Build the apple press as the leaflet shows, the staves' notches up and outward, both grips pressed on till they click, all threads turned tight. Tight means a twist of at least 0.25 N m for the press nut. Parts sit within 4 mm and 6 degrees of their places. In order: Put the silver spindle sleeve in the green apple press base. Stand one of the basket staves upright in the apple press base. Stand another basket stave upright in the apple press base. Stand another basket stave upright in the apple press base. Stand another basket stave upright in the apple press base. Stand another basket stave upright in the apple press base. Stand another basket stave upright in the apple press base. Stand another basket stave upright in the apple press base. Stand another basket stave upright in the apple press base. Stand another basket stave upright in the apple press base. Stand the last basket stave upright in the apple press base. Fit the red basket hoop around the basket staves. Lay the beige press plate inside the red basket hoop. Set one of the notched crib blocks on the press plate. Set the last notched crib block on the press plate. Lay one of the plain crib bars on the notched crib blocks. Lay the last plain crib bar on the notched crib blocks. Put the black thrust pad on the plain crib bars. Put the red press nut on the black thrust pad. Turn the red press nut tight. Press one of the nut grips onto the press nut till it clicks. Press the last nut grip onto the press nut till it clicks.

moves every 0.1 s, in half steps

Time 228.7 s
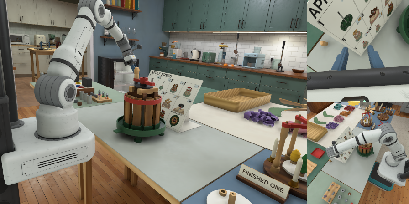C516 R481553578547588493490497401042e432472494

R513558616506466496500
R523562613504466498500
R530566607504466498500
R540570596504466498500
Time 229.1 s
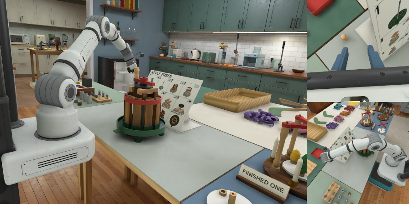C516 R485567601549587506514499401042e435488509

R543570580504470498500
R540568556504478498500
R532560537504486498500
R523546519
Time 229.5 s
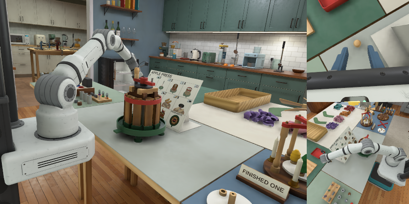C516 R493581612549586514528500404042e440502517

R514532507500498500500
R506512502500498500500
R500502500
hold
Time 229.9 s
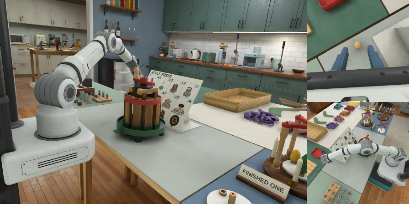C516 R494584613549586515529500404042e441505519

hold
R504514502
R506530502
R508544504
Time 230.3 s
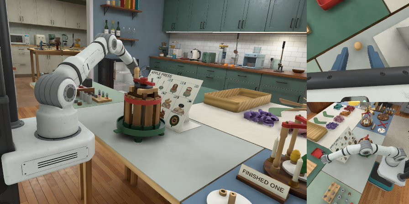C516 R495588613549586515529500404042e442506519

R508548504502500500500
R510550504
R510550504
R510542504
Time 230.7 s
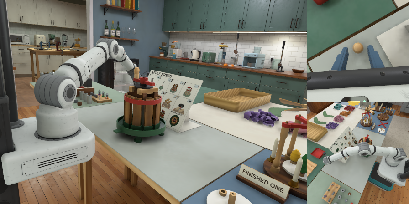C516 R497599614549586515529501404042e444513522

R508532502500500500473
R506516500
R502506500
hold
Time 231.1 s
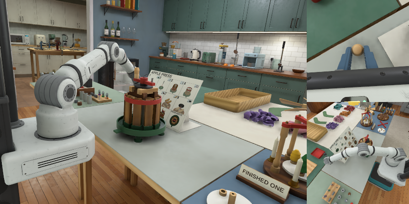C516 R498602614549586515529501404025e445516523

hold
hold
R500496498
R500480500
R496462498
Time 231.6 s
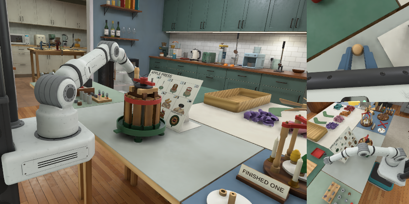C516 R498600614549586515529501404024e444515522

R476448491496504500500
R455440482494510498500
R439426467492516496500
R434414449490522496500
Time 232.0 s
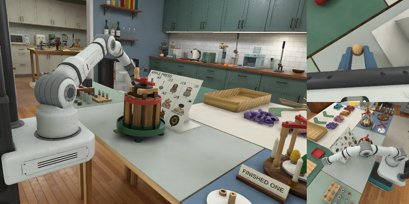C516 R490588610550586509523497403024e439506520

R445406432490528498500
R463408417490532500500
R482414407492532502500
R498418398494534504500
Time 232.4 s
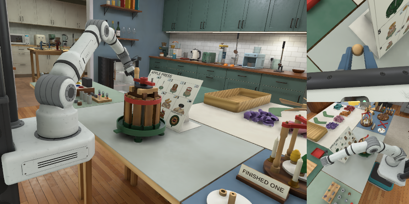C516 R481569594551586493502491400024e433490511

R513426391496534506500
R521432389496534506500
R527438387498534506500
R531442385500532506500
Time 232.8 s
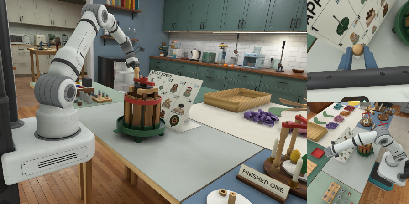C516 R484554571544588480478489403024e435475496

R533446383500532506500
R533450383500532506500
R533454383500532504500
R533456383502532502500
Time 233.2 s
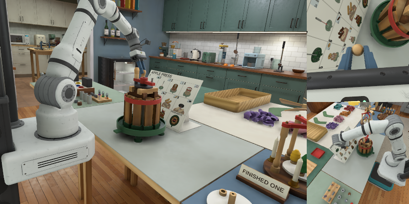C516 R491543546535590472457489410024e437464479

R533458381502530500500
R531458379502530498500
R531460379502530496500
R529462379500530494500
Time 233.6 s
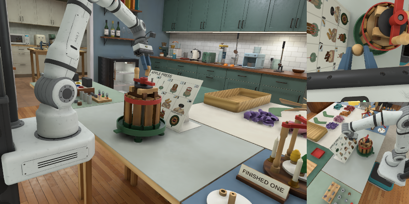C516 R498534520529590467438492422024e435456462

R527466377500530492500
R523468377500530490500
R519472381500528490500
R515478389500526490500
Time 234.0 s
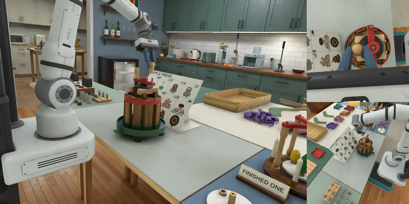C516 R503528494527588462422497437024e430452447

R510486407498520490500
R507496428498516492500
R504512458498510496500
R503524484
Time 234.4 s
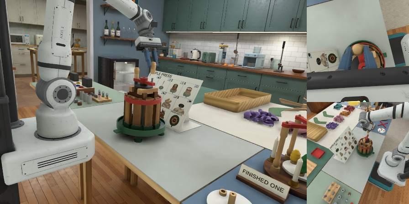C516 R505527479527587458415500447024e425451440

R500518498
hold
R500500500
hold
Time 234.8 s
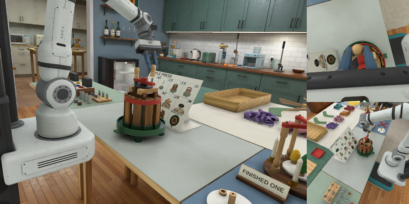C516 R505529478527586457415500447024e426451441

hold
hold
hold
R498502500502500498500
R498504500
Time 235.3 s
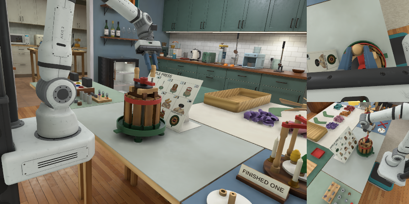C516 R505530478528586458415501447024e425451441

R498506498
R500510500
R500510500
R500510500
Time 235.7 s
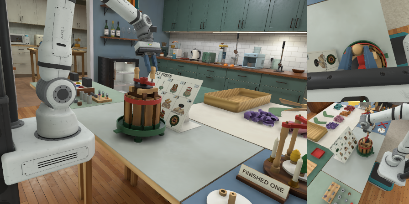C516 R504532478528586458415501447024e426451441

R500510500
R500510500
R500510500
R500510500
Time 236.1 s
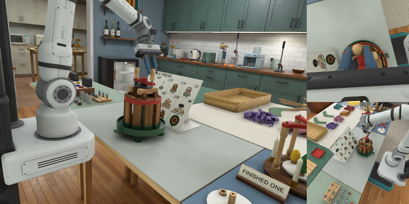C516 R504534478528586458415501447024e426451441

R500510500
R500508500
R500508500
R500510500
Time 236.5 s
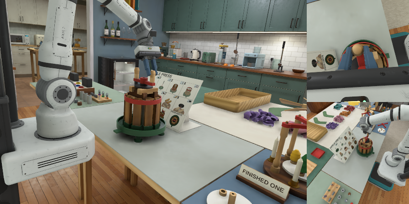C516 R505536478528586458415502447024e427451442

R500512500
hold
R502500500500500500500
R500500500500500502500
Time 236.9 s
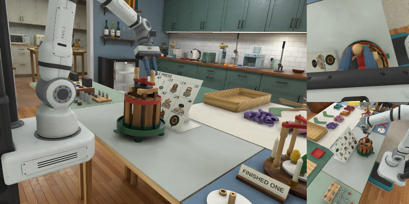C516 R504536478528586457415501447024e427451442

hold
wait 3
R500512500
R500522500
R500524500
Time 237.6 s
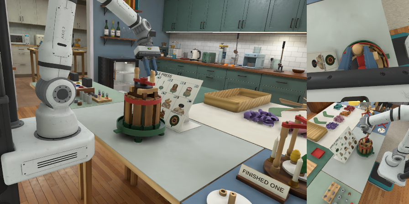C516 R504536478529586457415502447024e427451442

R500520500502500504500
hold
hold
R500508500
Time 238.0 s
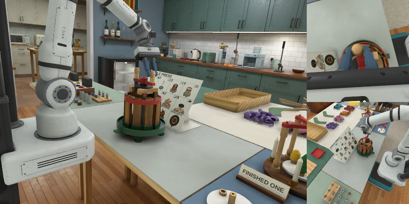C516 R504537478528586458415502447024e427451442

R500502500
R500498500
R500496500
R500494500
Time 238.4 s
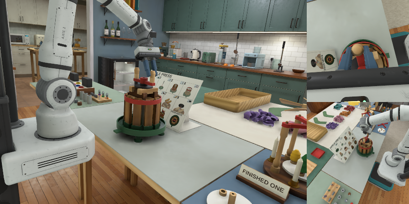C516 R504537478527587458415501447024e427451442

hold
hold
R500500500500500500500
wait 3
R500500500500500500510
R500500500500500500509
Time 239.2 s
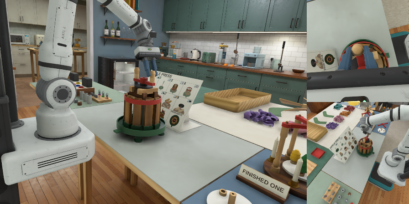C516 R504537478527587458415501447024e427451442

hold
hold
hold
hold
R500492500
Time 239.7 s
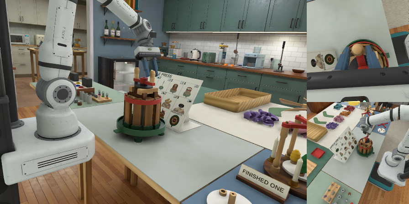C516 R504537479527587458415501447033e427451442

R500476498
R500458498
R504446500
R514442505498500500540
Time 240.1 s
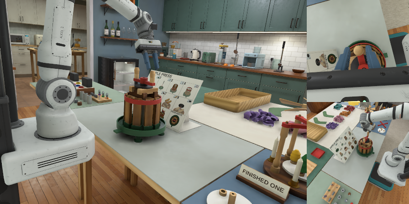C516 R505529478527587459415501447033e425451440

R534442511498500500540
R551446516500500500540
R553450516500500500537
R545458514
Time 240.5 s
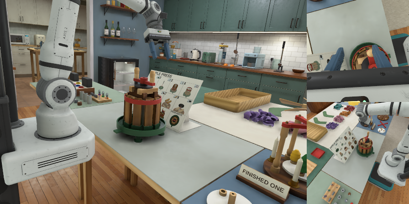C516 R515516482527587458415501447066e430451444

R534468511
R522480505
hold
R502498500
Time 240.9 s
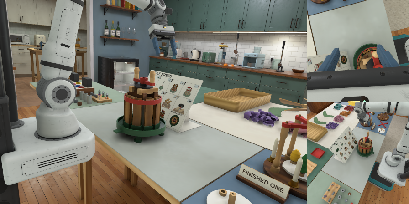C516 R519512483527587458415501447080e433452446

hold
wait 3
R498502500
hold
R500500500
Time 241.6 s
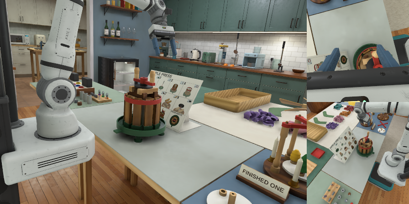C516 R518513483527587458415501447080e433452446

hold
hold
hold
hold
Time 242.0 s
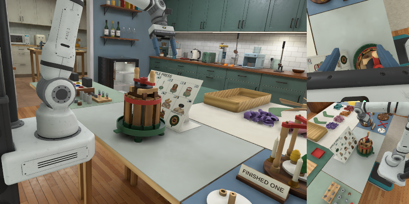C516 R519513483527587458415501447080e433452446

hold
hold
hold
hold
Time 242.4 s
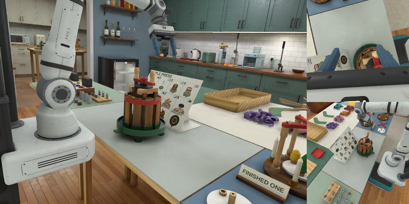C516 R519513483527587458415501447080e433452446

done
